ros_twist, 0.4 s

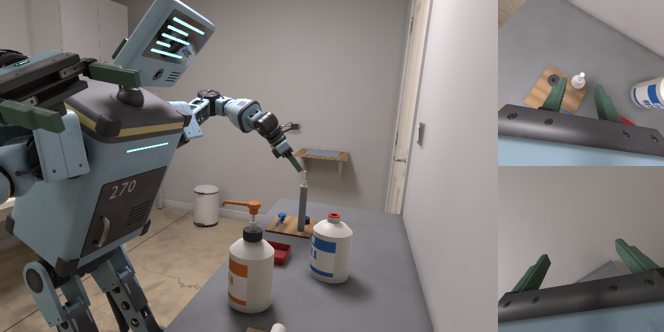R 438 -449 1315, 99 0 -12, -5 -92 -39, 110. L 436 535 1050, 59 24 -77, 37 -93 0, 46. Base. Camera 753 -753 1329, -37 91 -21, 92 38 4

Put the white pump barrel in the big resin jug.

right_twist: {linear: {x: 0.000, y: 0.000, z: 0.000}, angular: {x: 0.00, y: 0.00, z: 0.00}}
right_gripper: {position: 0.110}
left_twist: {linear: {x: 0.039, y: 0.014, z: -0.084}, angular: {x: 0.01, y: -0.05, z: 0.00}}
left_gripper: {position: 0.046}
cmd_vel: {linear: {x: 0.000, y: 0.000}, angular: {z: 0.000}}
